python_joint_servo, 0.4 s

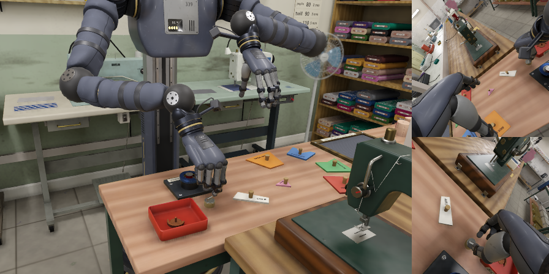R joints 40 27 -52 85 28 -61 31, 611 -124 47, 0 1 -100, 97 25 0, 5, tips 15 32 124, 16 61 124, 7 43 74, -10 40 65, -21 39 59. L joints 66 34 -76 126 37 -98 81, 465 76 213, 0 0 -100, -100 0 0, 96, tips 15 12 123, 21 -106 124, 4 -106 125, -13 -107 122, -28 -104 102. Torso joints 754. Camera 1187 -439 434, -83 43 -36, 44 90 4
right.servo_j([0.690, 0.468, -0.902, 1.485, 0.487, -1.059, 0.541])
right.gripper.move(0.005)
right.move_thumb(0.015, 0.032, 0.124)
right.move_index(0.016, 0.061, 0.124)
right.move_middle(0.007, 0.043, 0.074)
right.move_ring(-0.010, 0.040, 0.065)
right.move_little(-0.021, 0.039, 0.059)
left.servo_j([1.150, 0.598, -1.318, 2.207, 0.641, -1.715, 1.418])
left.gripper.move(0.096)
left.move_thumb(0.015, 0.012, 0.123)
left.move_index(0.021, -0.106, 0.124)
left.move_middle(0.004, -0.106, 0.125)
left.move_ring(-0.013, -0.107, 0.122)
left.move_little(-0.028, -0.104, 0.102)
torso.move(0.754)

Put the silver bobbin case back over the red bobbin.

right.servo_j([0.676, 0.456, -0.907, 1.454, 0.471, -1.026, 0.538])
right.move_thumb(0.015, 0.031, 0.125)
right.move_index(0.015, 0.063, 0.126)
right.move_middle(0.006, 0.043, 0.074)
right.move_ring(-0.010, 0.041, 0.066)
right.move_little(-0.021, 0.039, 0.060)
